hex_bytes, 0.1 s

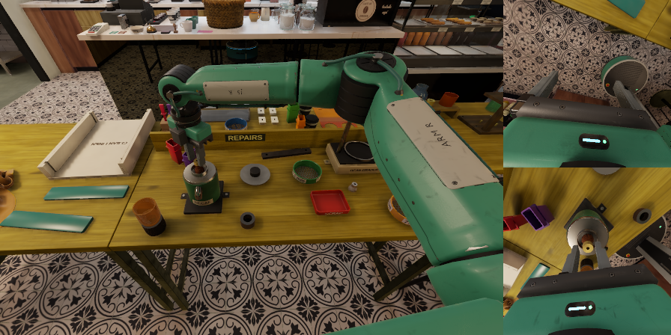R -155 409 458, -1 100 -1, 81 0 -59, 31. L -615 304 140, 0 100 0, 99 0 17, 110. Base. Head -10 44. Camera 577, 0 70 72, 100 0 0

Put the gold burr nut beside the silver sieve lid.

8038068067F97FFAA9B7B800800800800800800000800800800800800
